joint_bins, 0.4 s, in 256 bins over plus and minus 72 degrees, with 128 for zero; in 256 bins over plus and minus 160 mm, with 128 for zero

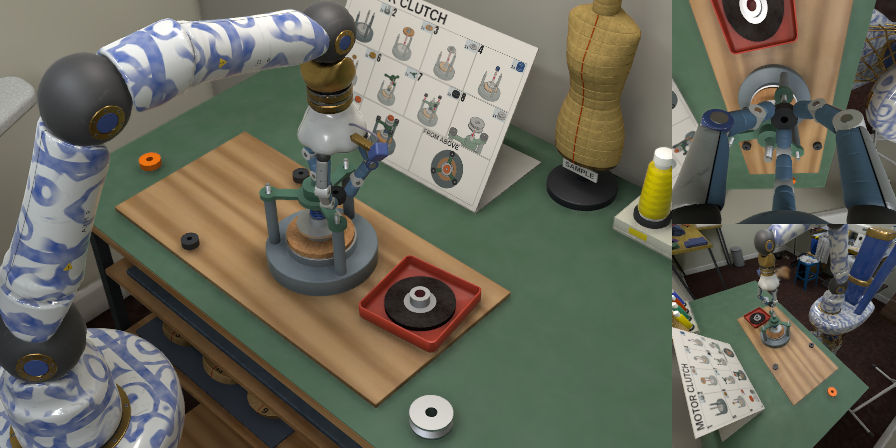R joints 36 16 31 92 -8 74 -151, 491 -80 996, 0 1 -100, -84 54 1, 23, tips 0 -19 146, 17 10 146, -17 10 146. Torso joints 426. Base. Camera -227 -881 1872, 50 56 -66, 71 -70 -5

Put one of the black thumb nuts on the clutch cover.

128 129 128 130 128 125 128 15 128 128 128 128 128 128 128 128 128 128 128 128 128
